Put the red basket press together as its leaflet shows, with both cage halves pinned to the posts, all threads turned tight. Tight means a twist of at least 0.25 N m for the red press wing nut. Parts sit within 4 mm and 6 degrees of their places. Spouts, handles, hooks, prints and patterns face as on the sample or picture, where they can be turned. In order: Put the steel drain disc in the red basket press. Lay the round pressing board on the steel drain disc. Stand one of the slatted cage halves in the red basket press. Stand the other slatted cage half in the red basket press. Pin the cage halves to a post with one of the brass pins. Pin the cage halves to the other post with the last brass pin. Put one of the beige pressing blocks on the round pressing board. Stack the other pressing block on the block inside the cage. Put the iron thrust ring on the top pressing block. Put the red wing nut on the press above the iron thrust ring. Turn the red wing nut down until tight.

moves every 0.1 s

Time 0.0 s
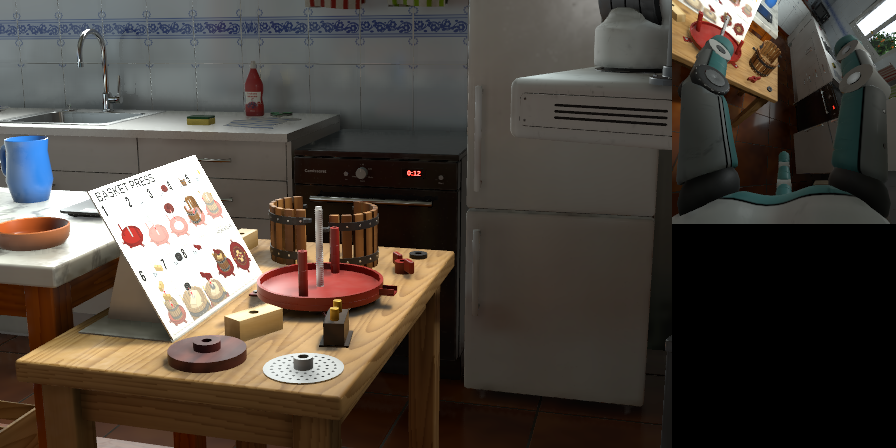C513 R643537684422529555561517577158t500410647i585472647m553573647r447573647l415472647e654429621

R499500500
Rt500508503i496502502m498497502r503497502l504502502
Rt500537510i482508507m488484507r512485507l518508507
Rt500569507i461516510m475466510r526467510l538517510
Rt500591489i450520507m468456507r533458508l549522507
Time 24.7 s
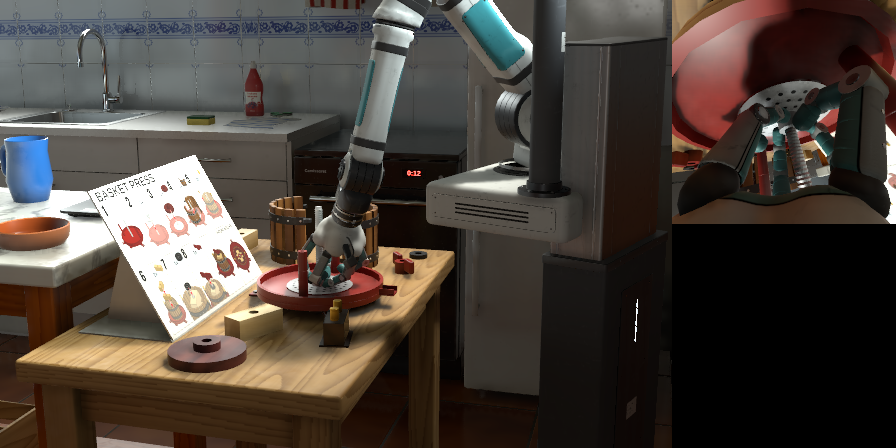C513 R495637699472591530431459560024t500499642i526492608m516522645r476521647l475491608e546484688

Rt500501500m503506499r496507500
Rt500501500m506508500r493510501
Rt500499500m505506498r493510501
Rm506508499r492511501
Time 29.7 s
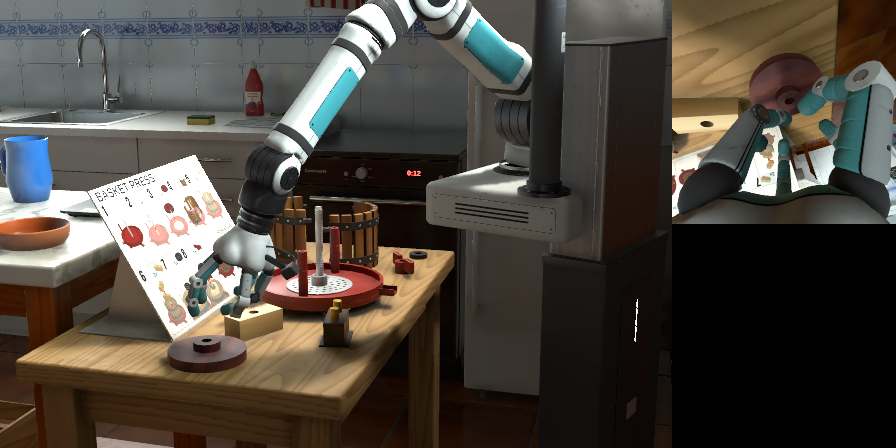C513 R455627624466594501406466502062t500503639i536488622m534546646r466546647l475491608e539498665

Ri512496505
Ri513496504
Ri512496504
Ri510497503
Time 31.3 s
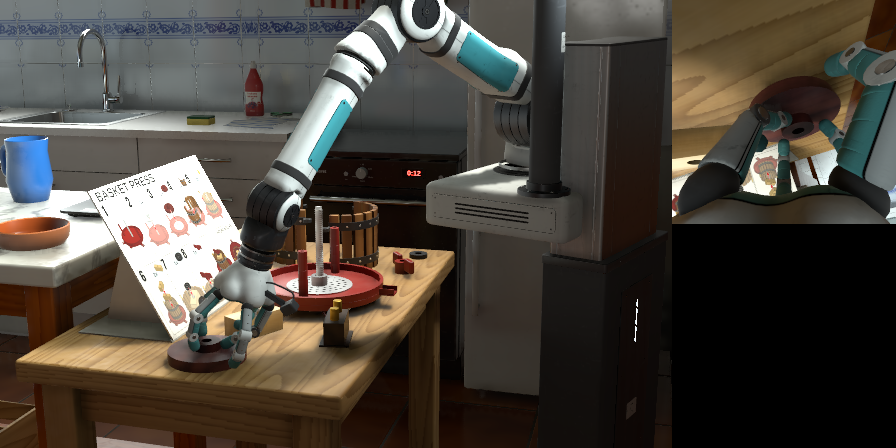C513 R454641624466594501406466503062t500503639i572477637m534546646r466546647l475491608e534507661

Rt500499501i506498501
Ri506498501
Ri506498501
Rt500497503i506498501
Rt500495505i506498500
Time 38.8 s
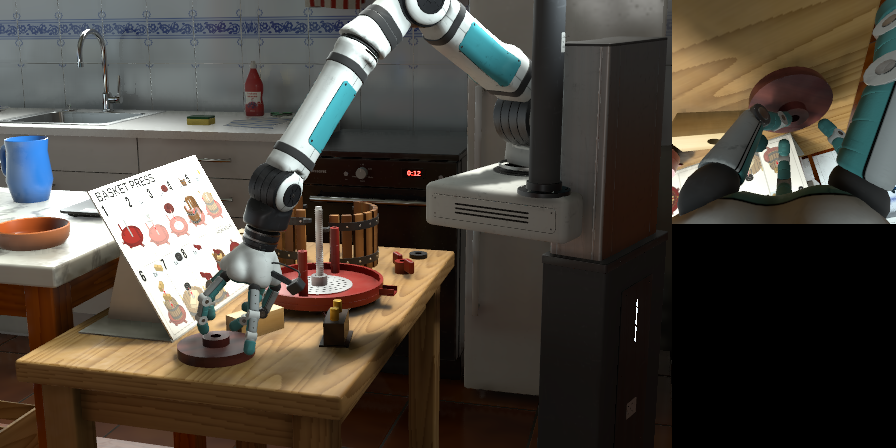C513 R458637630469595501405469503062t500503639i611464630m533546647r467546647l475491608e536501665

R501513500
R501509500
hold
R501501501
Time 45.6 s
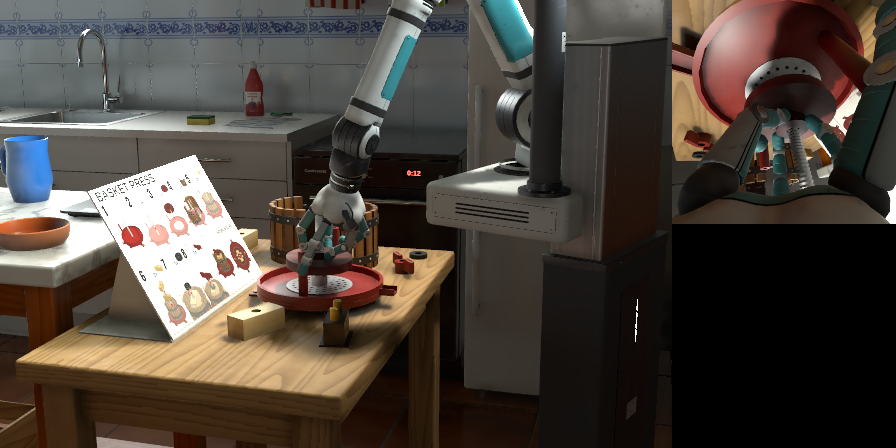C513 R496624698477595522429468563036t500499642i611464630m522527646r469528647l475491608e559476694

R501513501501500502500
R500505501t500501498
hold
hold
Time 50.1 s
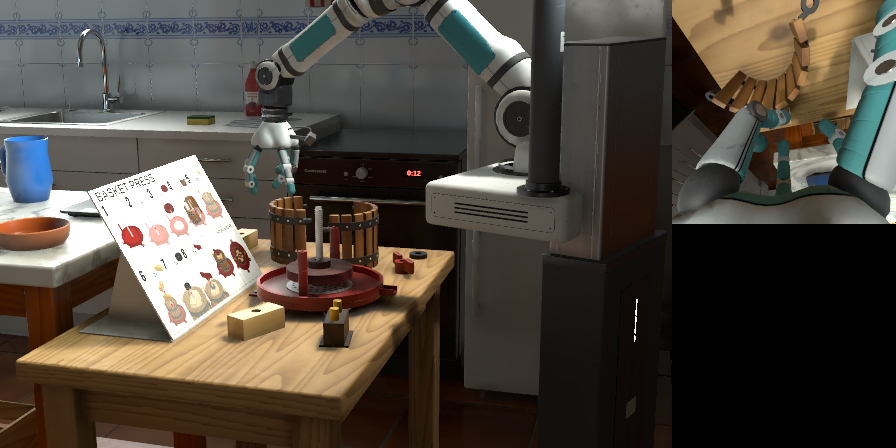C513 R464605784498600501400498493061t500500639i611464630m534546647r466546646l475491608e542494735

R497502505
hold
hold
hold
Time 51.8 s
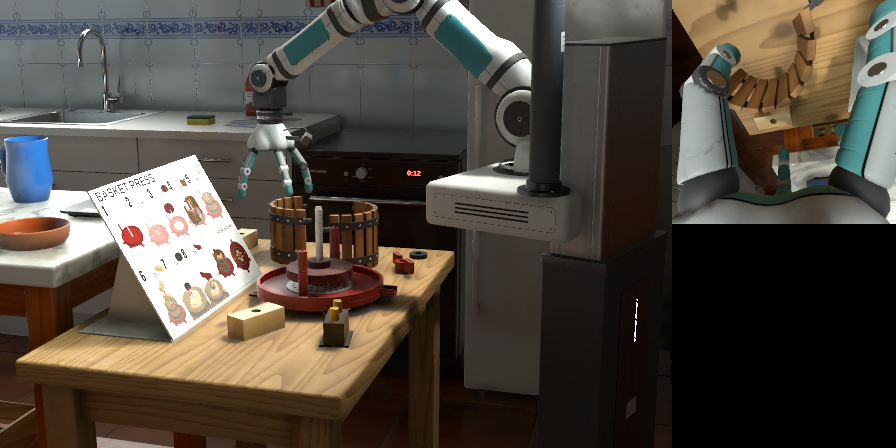C513 R463605785500600500400500491140t500424651i605466635m547564650r453564649l402468640e540496736

Rt500531505i483506511m488484504r512484504l511503506
Rt500531501i486505508m488484502r512484502l508502504
Rt500530498i489504505m488484501r512484501l507502503
Rt500524496i491503503m489484500r512484500l506502502
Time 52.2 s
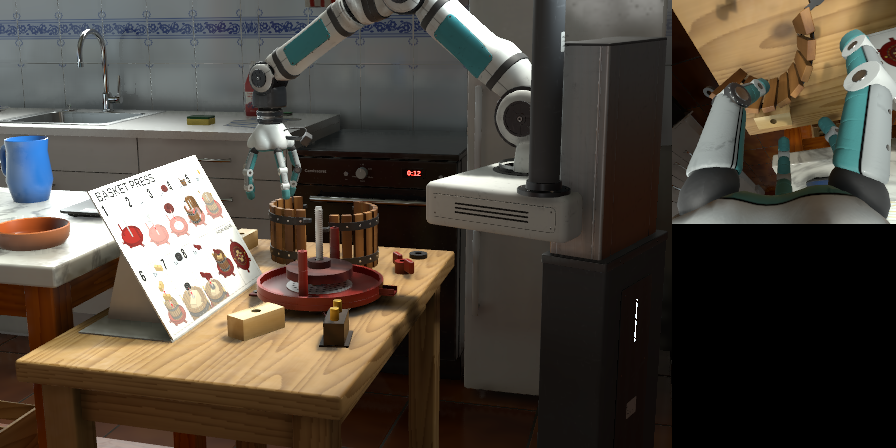C513 R463605785500600500400500491090t500459653i590471644m534548652r466547652l411471645e540496736

Rt500516495i493502502m489484499r512484499
Rt500511494i493502501m489484497r511484497l504502501
Rt500506496m489485496r510486496l505502501
Rt500503498m492489496r508489496
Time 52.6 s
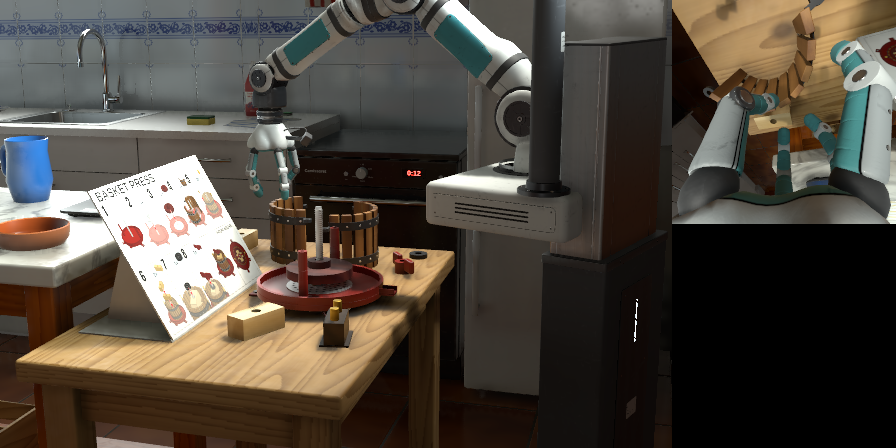C513 R463605785500600500400500491047t500477647i581474646m521529650r479529650l416473646e540496736

Rm494492497r505493497l504501500
Rm497496498r503496498
R501504500
R501512501
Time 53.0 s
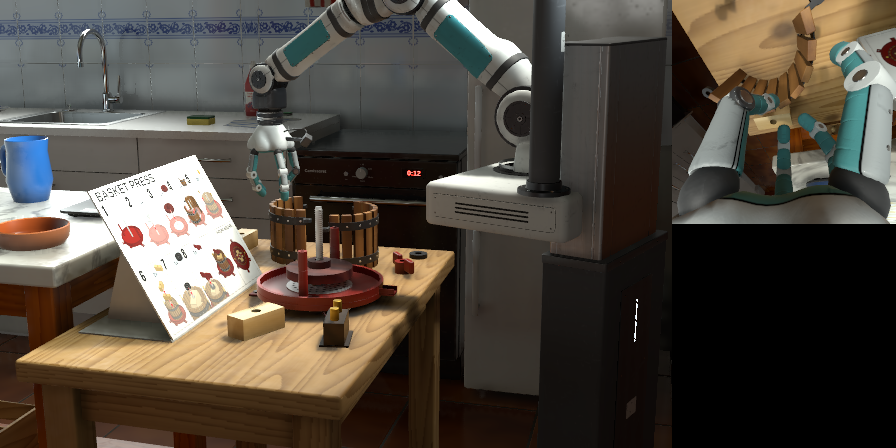C513 R463607785500600500400500491035t500477647i580474646m516522647r484522647l420474647e540496736

R501519501
R501523501
R502522501
R502516501
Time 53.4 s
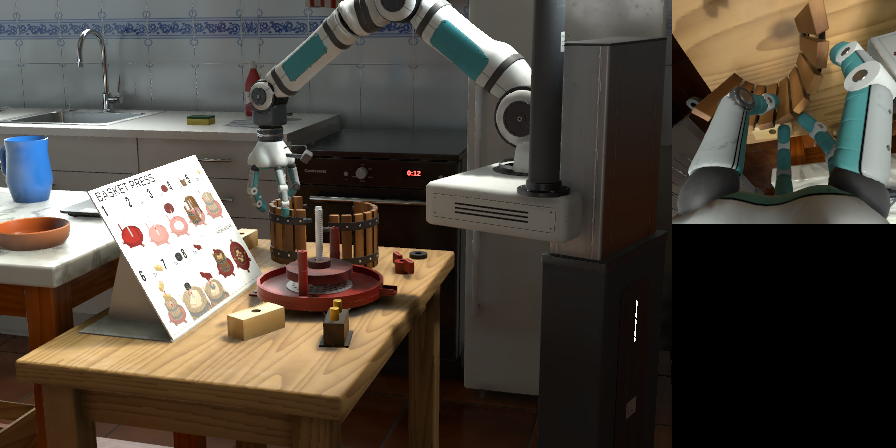C513 R463616785500600500400500491035t500477647i580474646m516522647r484522647l420474647e537500738

R502509500
R501503500
hold
hold
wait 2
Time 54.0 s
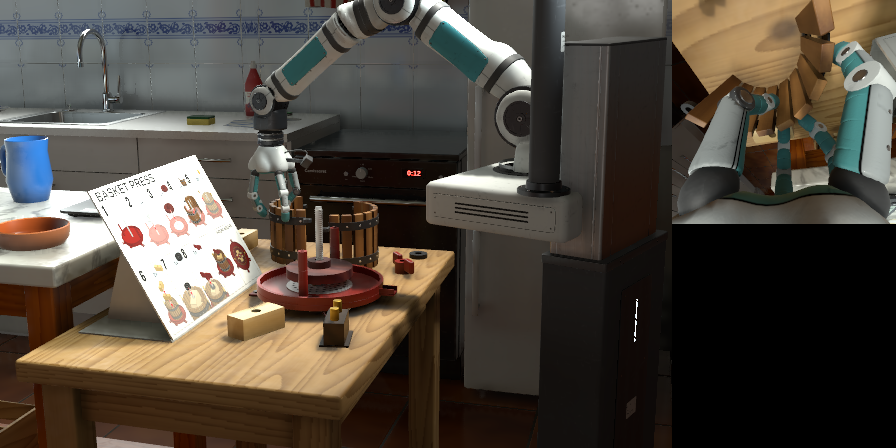C513 R463618785500600500400500491035t500477647i580474646m516522647r484522647l420474647e537501738

Rt500512500i487504502m495494500r505494500l513504502
Ri482506504l518506504
Rt500514498i482506503m495493500r505494500l518506503
Rt500510497i481505502m495493500r505493500l519505502
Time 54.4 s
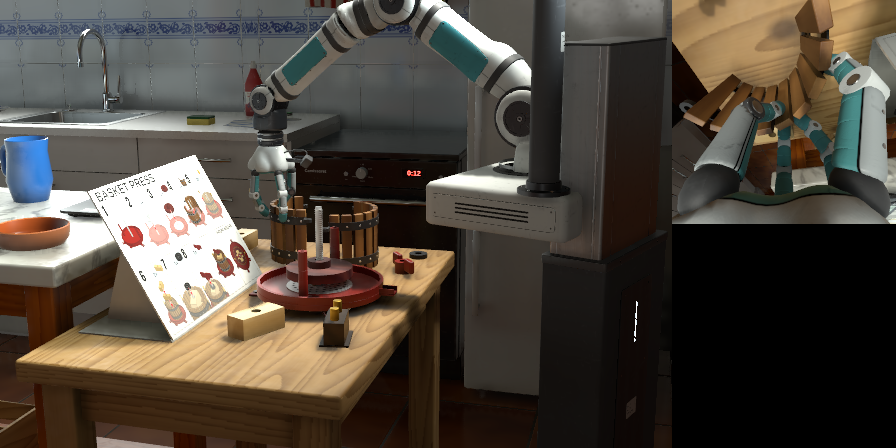C513 R463618785500600500400500491017t500489647i568480649m511516647r489516647l433480649e537501738

Rt500508498i481503501m495493500r505493500l520503501
Rt500512495i480501500m495493499r505493499l520501500
Rt500516492i479499500m496493499r504493499l520499500
Rt500519489m496493499r504493499
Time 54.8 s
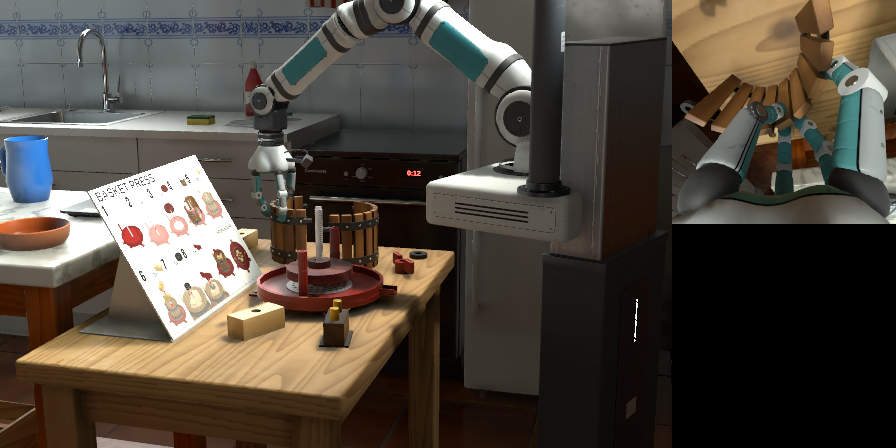C513 R463618785500600500400500491010t500492647i566482649m508513649r492513649l434482649e537501738

Rt500521487m497492499r503492499
hold
hold
hold
R501496500
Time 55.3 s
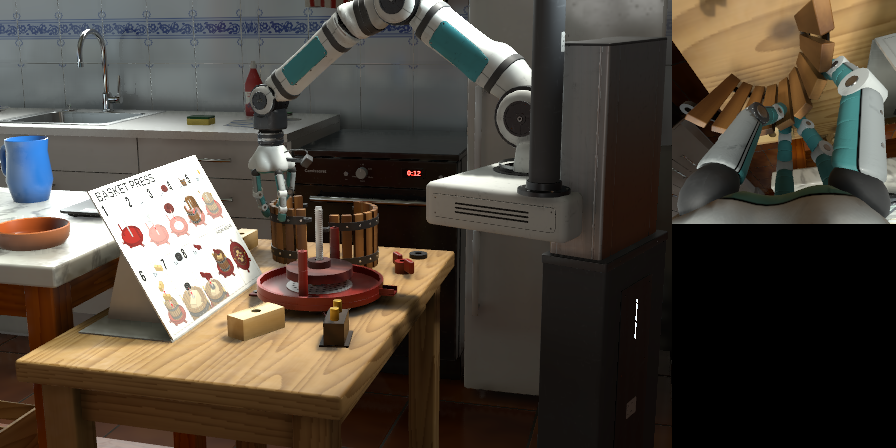C513 R463618785500600500400500491009t500492647i566482649m507513651r493513651l434482649e537501738

R501490499
R501482496500501500500
R502476490500502500500
R502473478500504500500
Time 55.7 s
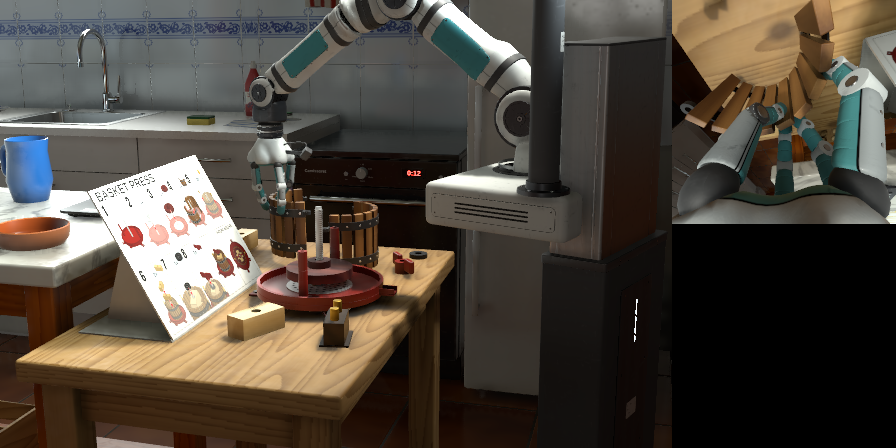C513 R463612783500600500400500493009t500492647i566482649m507513651r492513651l434482649e539498736

R502473466500505500500
R502474456500507500500
R503475451500508499500
R503476448500508499500
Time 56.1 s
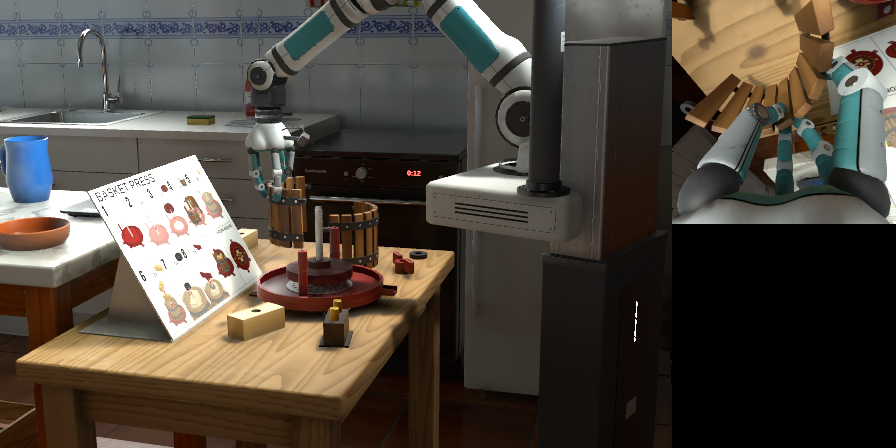C513 R464602766500600501400500503009t500493647i566482649m507513651r492513651l434482649e544488726

R503478447499508500500
R503482447499508500500
R502487446499508500500
R502492444500508500500
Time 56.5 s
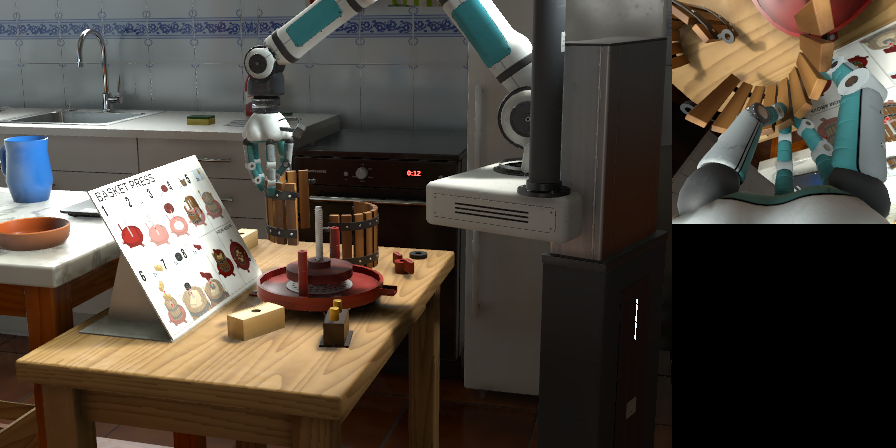C513 R465595743500600500401500515009t500493647i566482649m507513651r492513651l434482649e550482715

R503495444500508500500
R503498445499508500500
R503501448499508499500
R502509459499506499500
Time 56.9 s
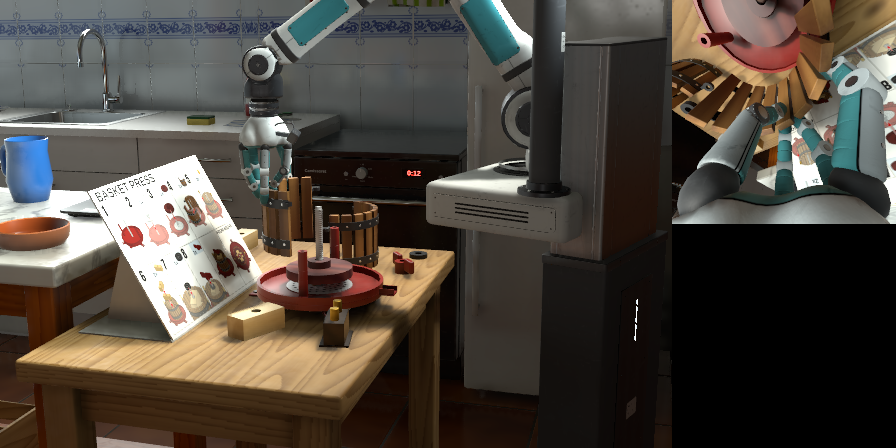C513 R465594719500600501404500526009t500493647i566482649m507513651r492513651l434482649e552479707

R502517472499504500500
R502520486
R502516495
R502508499
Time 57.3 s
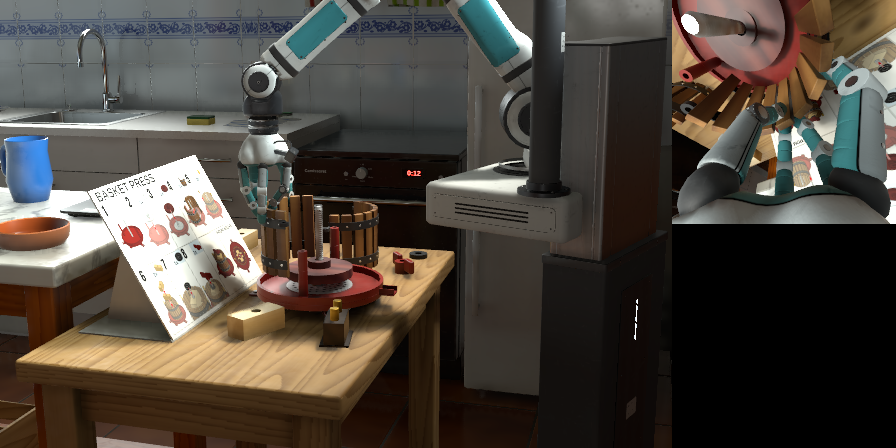C513 R466602711500600500405500530009t500493647i566482649m507513651r492513651l434482649e549481705

R501501500500500500500
hold
hold
hold
R506503499
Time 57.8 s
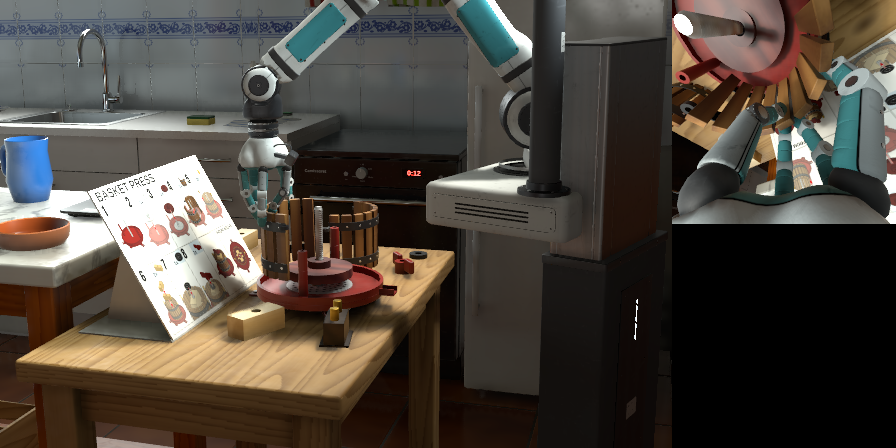C513 R466603711500600500405500530009t500493647i566482649m507513651r492513651l434482649e549481705

R511508497500500501500
R514511496
R514510496500500501500
R511509497
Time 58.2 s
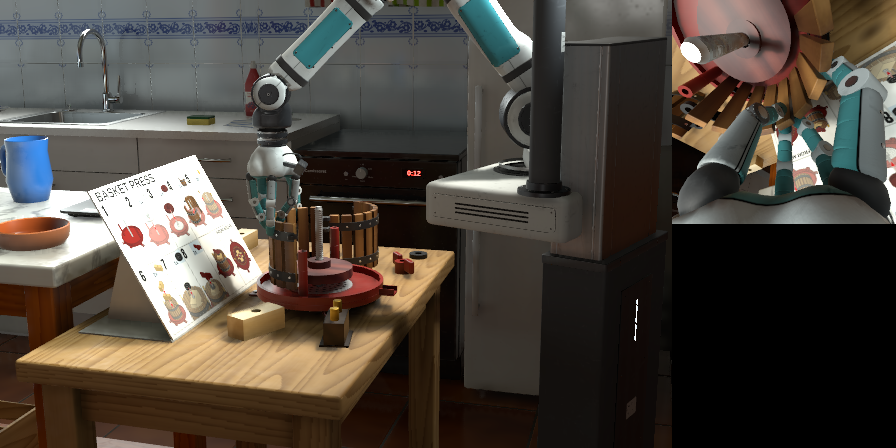C513 R470608710499600500405499530009t500493647i566482649m507513651r492513651l434482649e550480704

R509507498
R508504499
R508501499
R505499499
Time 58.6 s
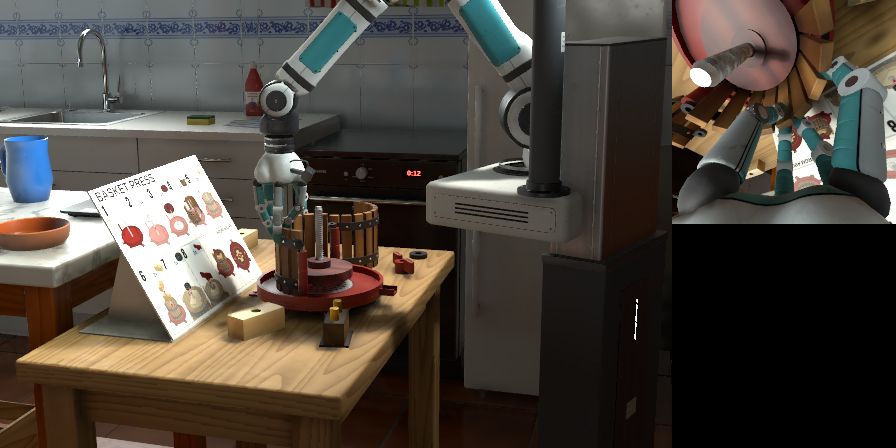C513 R473610709499600500405499530009t500493647i566482649m507513651r492513651l434482649e550480704

hold
hold
hold
hold
R503499500
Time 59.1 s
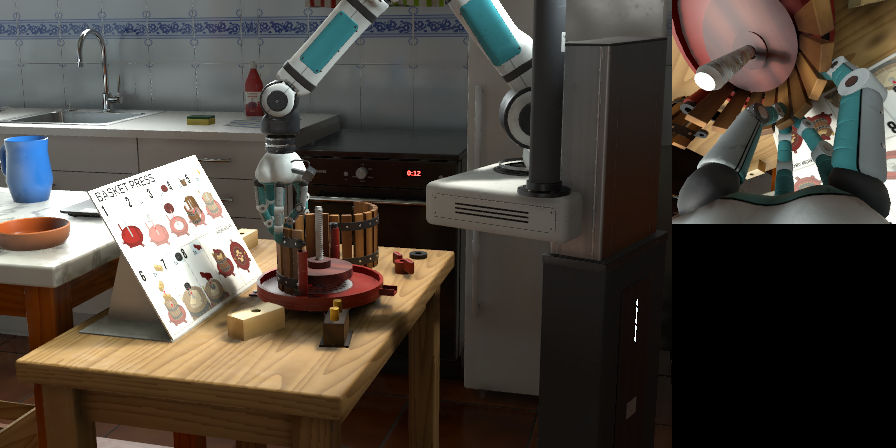C513 R473610709499600500405499530009t500493647i566482649m507513651r492513651l434482649e551480704

hold
R503499500
hold
hold
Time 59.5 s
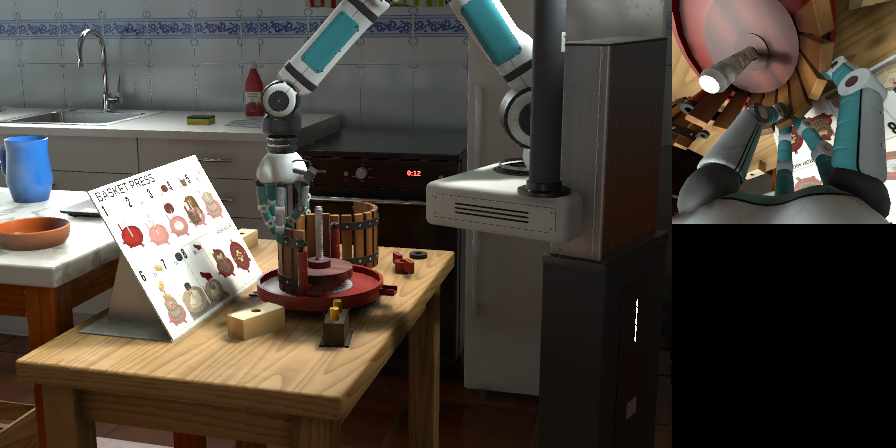C513 R474610709499600500405499530009t500493647i566482649m507513651r492513651l434482649e551479704

hold
hold
Rt500489500i510496499m505506501r495506501l490495499
Ri512494498m506506501r494506501l487493498
Rt500488500i515492497l484492496
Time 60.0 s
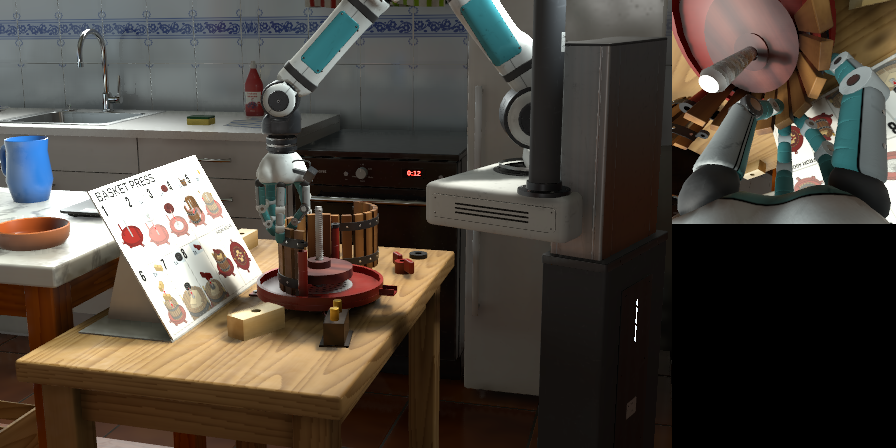C513 R474610709499600500405499530022t500484647i574478648m511517652r489517651l425478649e551480704

R502500500t500487499i512494497m505506500r495506500l487494497
Rt500493500i507497499m505506500r495506500l494497499
Rt500498500i501499500m505506500r495506500l500499500
R501499500i498500500m504505499r496505499l503501501
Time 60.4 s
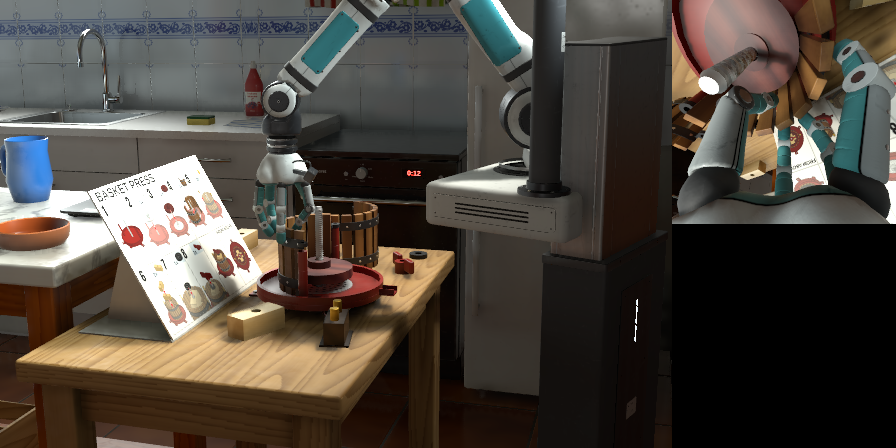C513 R474611709499600500405499530038t500476647i582474647m517523652r483523651l418474647e551480704

Rl503501500
Ri498500500m501501498r500500498
Rm499498497r501498497l501500500
Rm498497497r502497497
Rm498497497
R501497500
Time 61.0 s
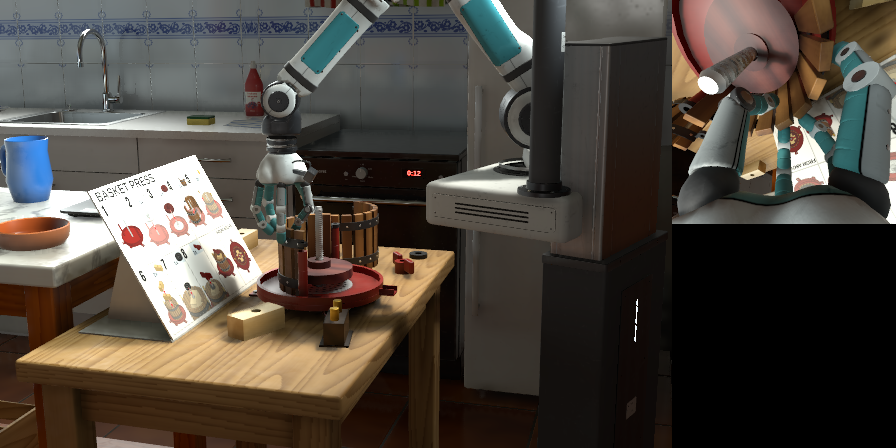C513 R474611709499600500405499530035t500477647i580474647m516522647r484522647l420474647e551480704

R501489500500501501500
R502479501
R503466506501506503500
R505458511502512505500
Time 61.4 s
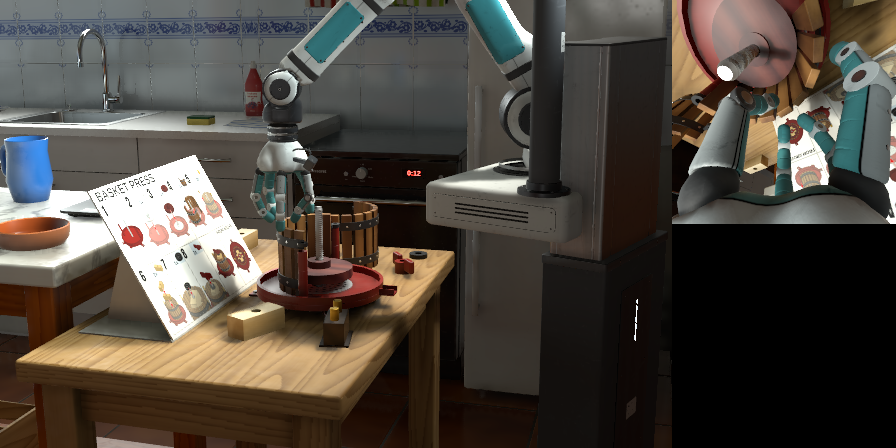C513 R474602709497600501406497534034t500477647i580474647m515521646r484522647l420474647e556477704

R507463517502520508500
R508473523502526511500
R509482526501528513500
R509485526500528513500
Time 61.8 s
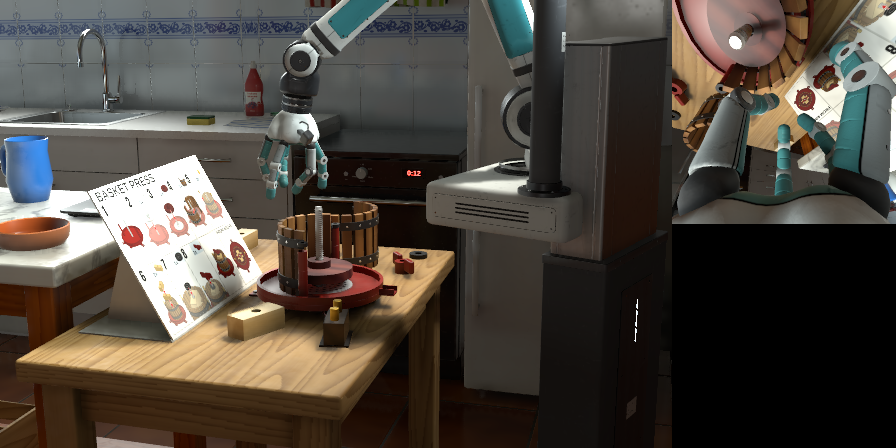C513 R476590719483598507425483563034t500477647i580474647m515521646r484522647l420474647e571471704

R509486526498529514500
R508485526498529515500
R509486526497528515500
R509486526495527516500
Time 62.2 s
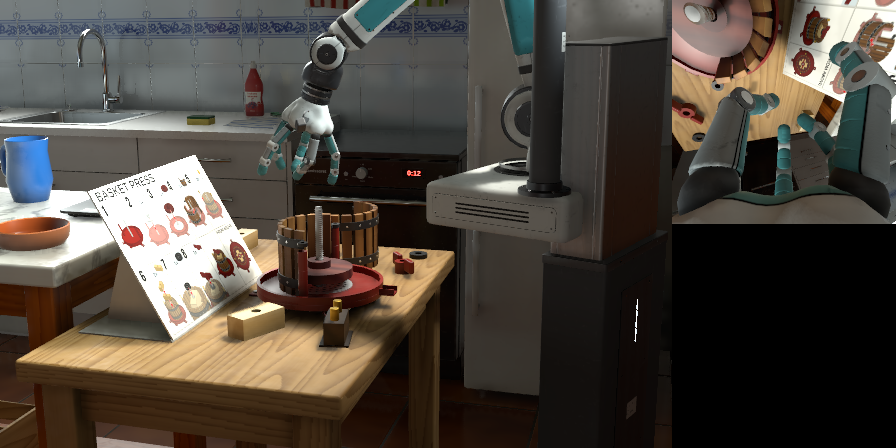C513 R479585728469594513457474586034t500477647i580474647m515521646r484522647l420474647e583469704

R509486526494527516500
R509486526493526516500
R509487526492525517500
R510489525491525517500
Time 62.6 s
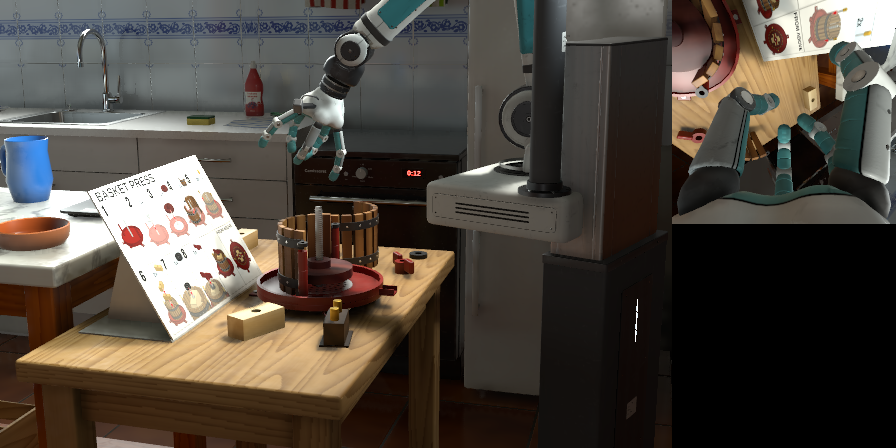C513 R482579740453586519500478598034t500477647i580474647m515521646r484522647l420474647e592468702

R513495523489526515500
R517502520488526512500
R520510516486526509500
R523516513485526506500
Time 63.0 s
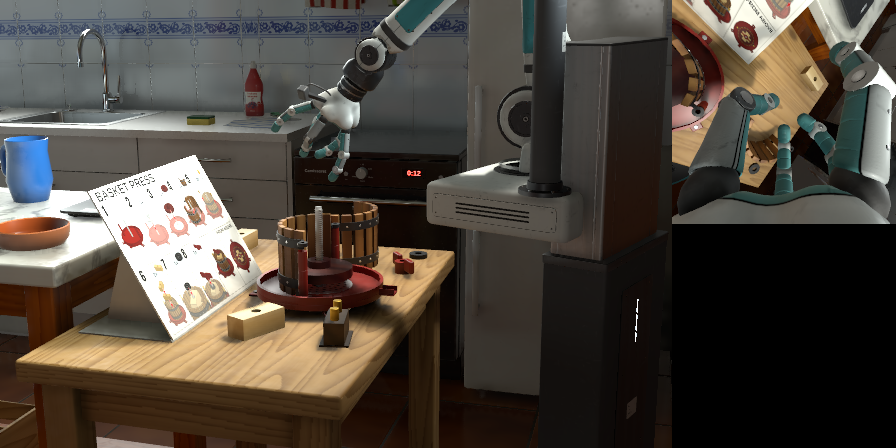C513 R488579749445580525544502590034t500477647i580474647m515521646r484522647l420474647e597468700

R524518512483526502500
R523518512482525498500
R522517511481525495500
R522517511481525494500
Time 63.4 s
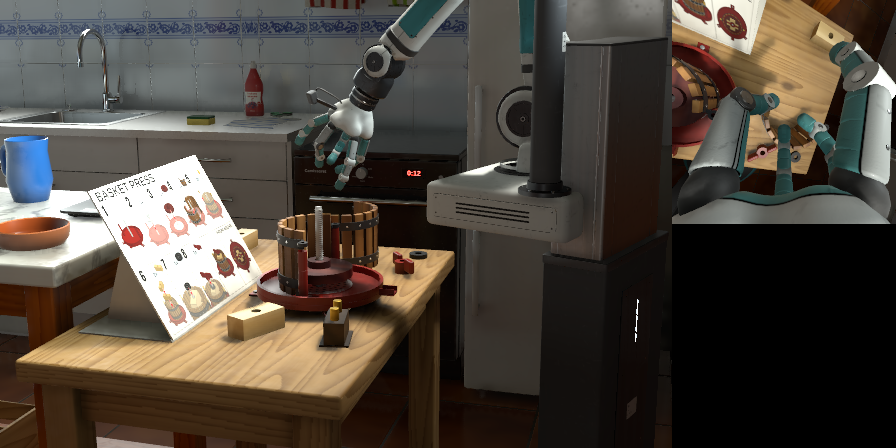C513 R498587754455587522574522564034t500477647i580474647m515521646r484522647l420474647e594468702

R521516511483526493500
R521516511484526492500
R521517511485526491500
R521517511486527491500
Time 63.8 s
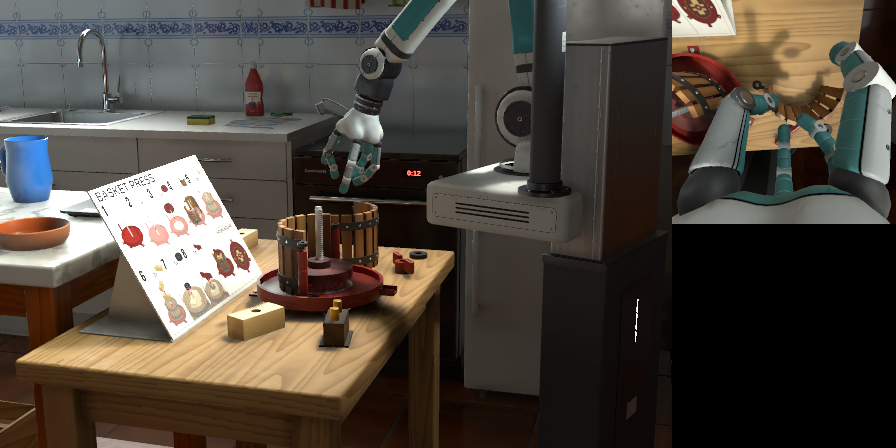C513 R507595758473595514594523525034t500477647i580474647m515521646r484522647l420474647e587468706

R521517511487528490500
R521516510489528489500
R520515509491526489500
R517514508493523491500
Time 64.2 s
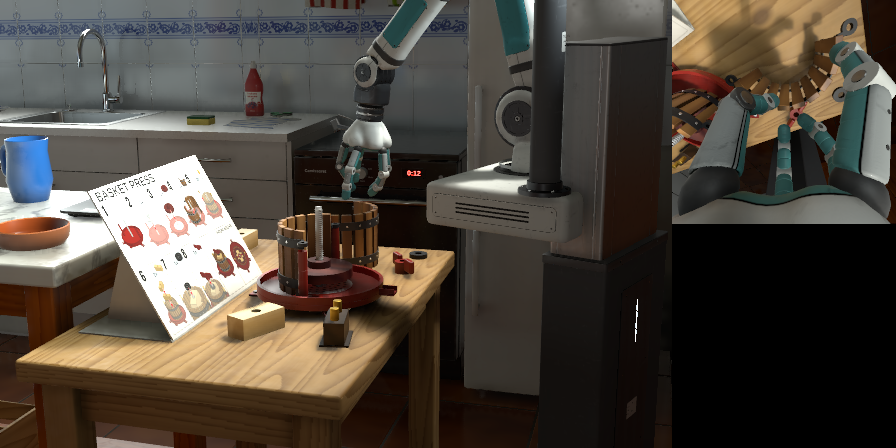C513 R515601762489599505599511487034t500477647i580474647m515521646r484522647l420474647e579470713

R513510507495517493500
R509506505497511495500
R506503502499506497500
R503501500
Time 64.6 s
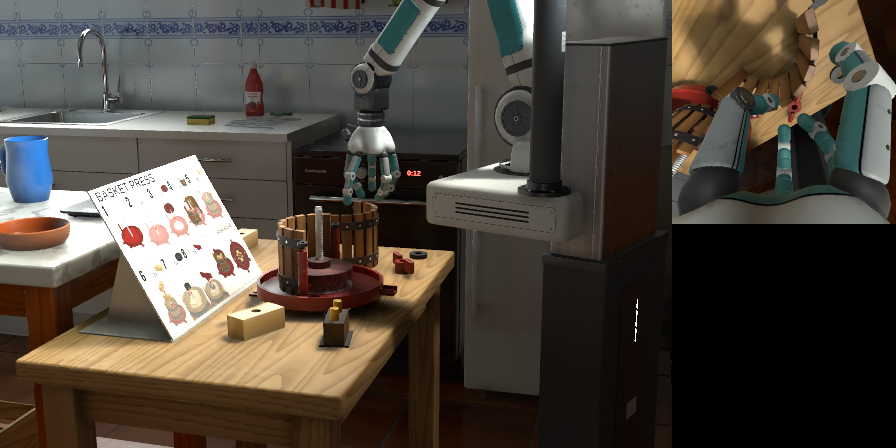C513 R520605764500600500593500464034t500477647i580474647m515521646r484522647l420474647e576471718

hold
hold
hold
R501507500
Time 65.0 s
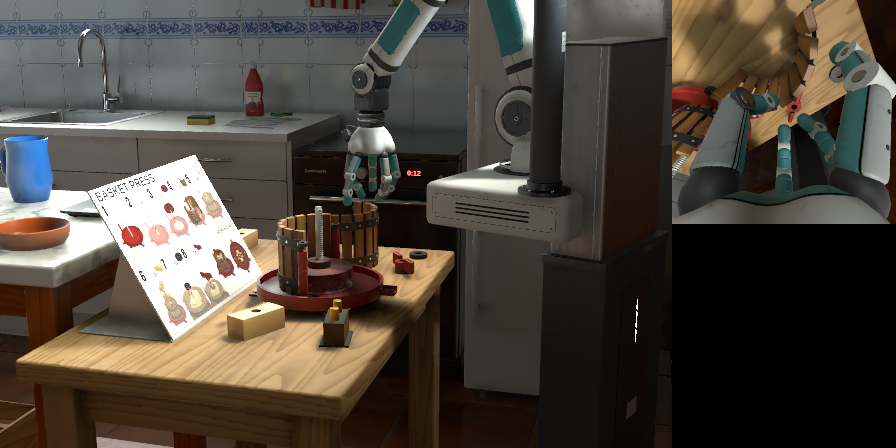C513 R520606764500600500593500464034t500477647i580474647m515521646r484522647l420474647e575471718

R501516500
R502523500
R502524500
R502520500
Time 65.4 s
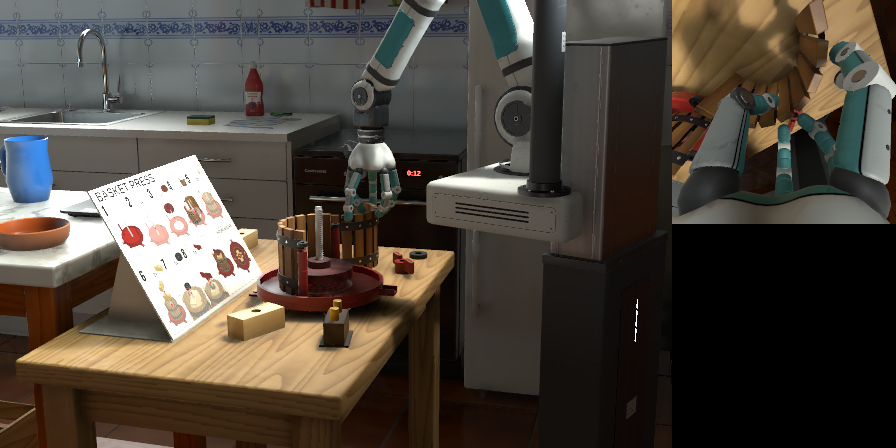C513 R520615764500600500593500464034t500477647i580474647m515521646r484522647l420474647e570474722

R501513500
R501506500
hold
hold
hold
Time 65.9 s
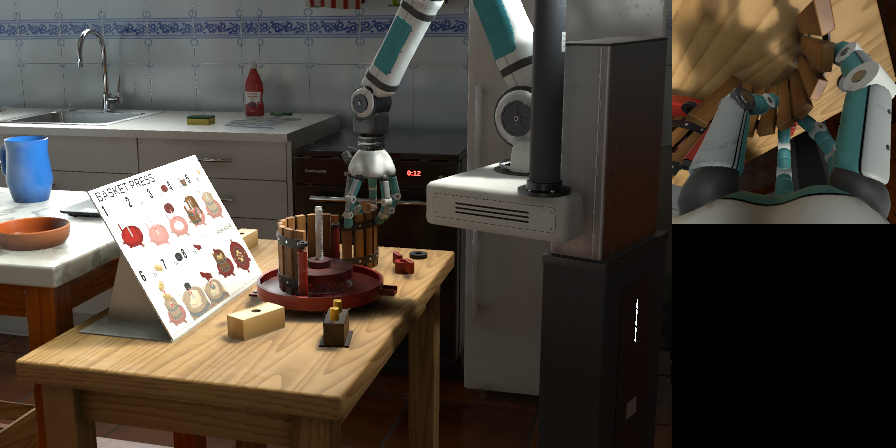C513 R520618764500600500593500464034t500477647i580474647m515521646r484522647l420474647e568475724

hold
Rt500513500i488504502m495493501r505493501l511503502
Ri482506504l519506504
Rt500515497i482506503l519506503
Rt500510497i481505502m495493500r505493500l519506502
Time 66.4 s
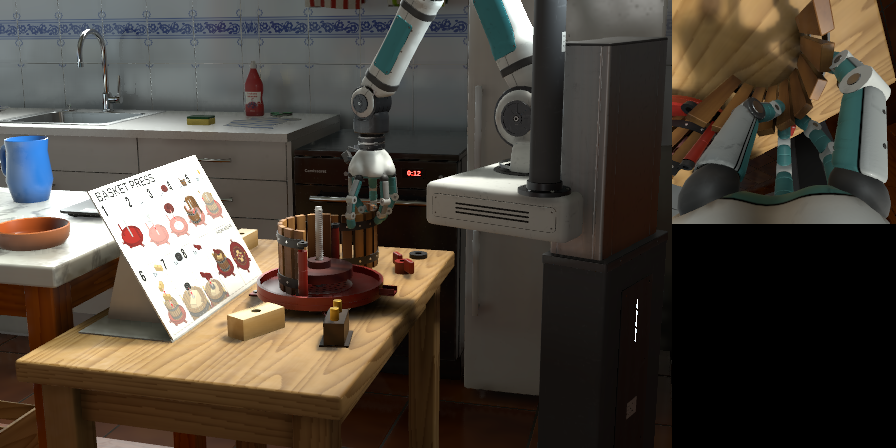C513 R520618764500600500593500464019t500488647i572478649m512516648r488517649l428478649e568475724

Ri481503502m495493500r505493500l520503502
Rt500509496i484501501r505493499l521500501
Rt500513493m496493499r506491497l521497500
Rt500516490m496492499r507488495
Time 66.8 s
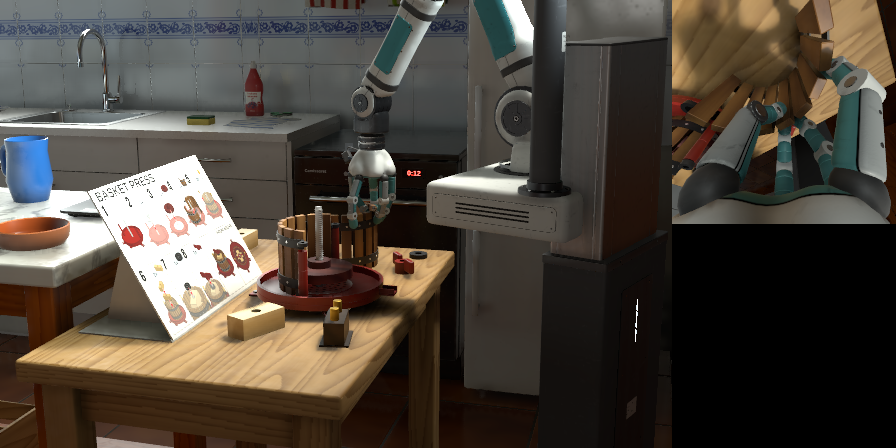C513 R520618764500600500593500464011t500491647i567482649m509513650r491513650l434482650e568475724

Rt500518488m496491498r506489495
hold
hold
R502495500
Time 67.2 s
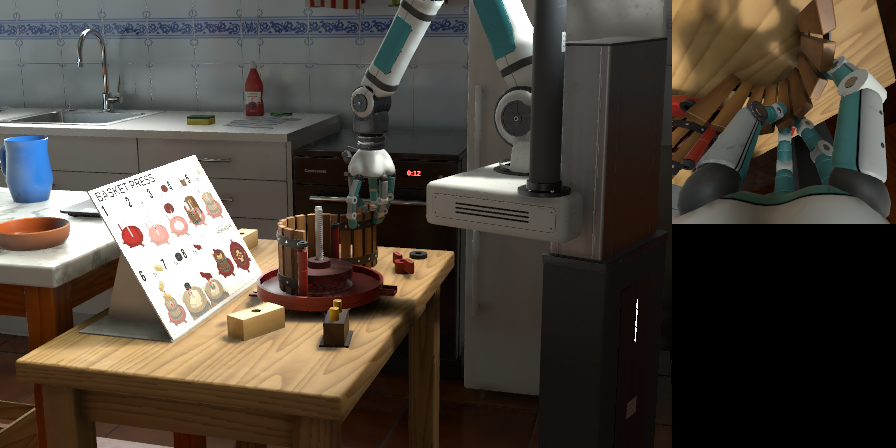C513 R520618764500600500593500464009t500492647i567483649m507513651r492512650l435480650e568475724

R502490500
R501482500500497501500
R501476498500493501500
R500477497500487500500
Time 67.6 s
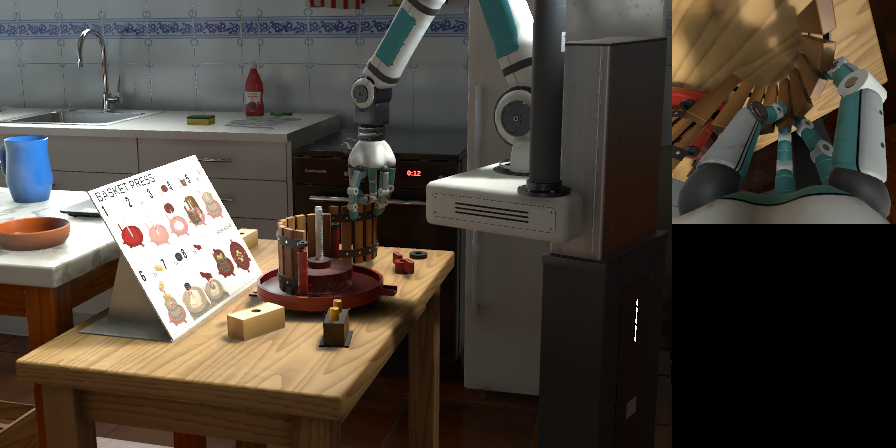C513 R520612764500600500595500468009t500492647i567483649m507513651r492512650l435480650e572473720

R500482496500482500500
R500485496500478500500
R500486496500476500500
R500486495500475500500
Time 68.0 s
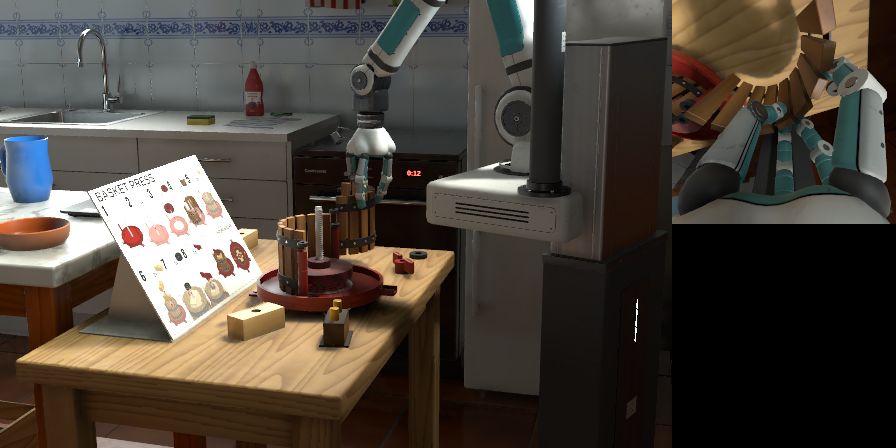C513 R520606763500600500600500494009t500492647i567483649m507513651r492512650l435480650e576471716

R500486495500475501500
R500486495500475501500
R500486495500475500500
R500486495500475500500
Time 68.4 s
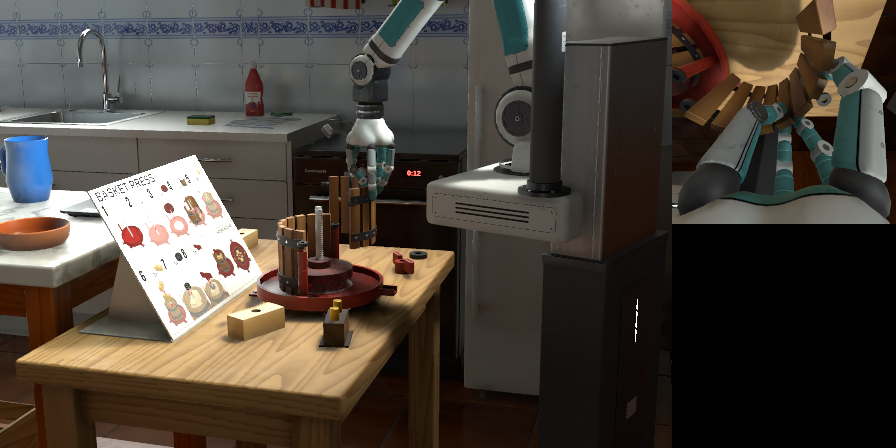C513 R519600760500600500594500535009t500492647i567483649m507513651r492512650l435480650e580470713

R500486495500475500500
R501486495500475500500
R501486495499475500500
R500486495499475501500
